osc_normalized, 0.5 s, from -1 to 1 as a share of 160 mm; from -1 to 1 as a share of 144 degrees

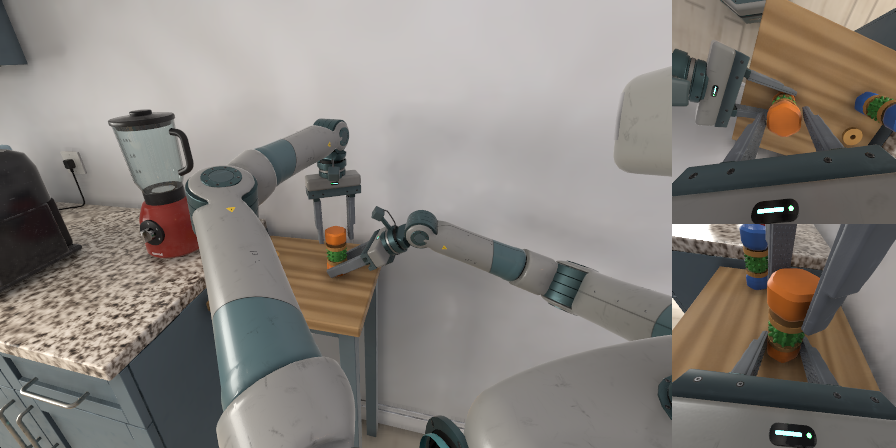R 738 136 879, 44 71 -55, 85 -52 0, 56. L 737 134 970, 0 1 -100, -3 100 1, 67. Base. Camera -33 251 1388, 89 -14 -44, -18 -98 -5

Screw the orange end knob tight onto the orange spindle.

[0.000, 0.000, 0.000, 0.000, 0.000, 0.000, 0.28, 0.001, 0.000, 0.000, 0.000, 0.000, 0.424, -0.05, 0.000, 0.000, 0.000]
